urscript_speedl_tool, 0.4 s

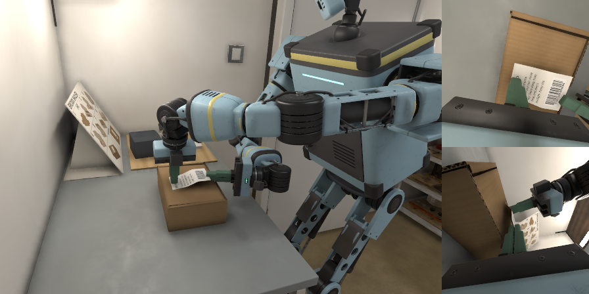R -11 406 761, -100 0 -3, 1 -100 -2, 0. L -116 409 740, -5 99 16, 96 0 29, 0. Base. Camera 1301, 2 38 93, 100 -5 0

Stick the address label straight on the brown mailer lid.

speedl(in_tool([0.000, 0.000, 0.000, 0.00, 0.00, 0.00]), a=5) # right
rq_move(255) # right
speedl(in_tool([-0.003, 0.001, 0.020, 0.00, 0.00, 0.00]), a=5) # left
rq_move(255) # left
set_base([0.000, 0.000, 0.000])
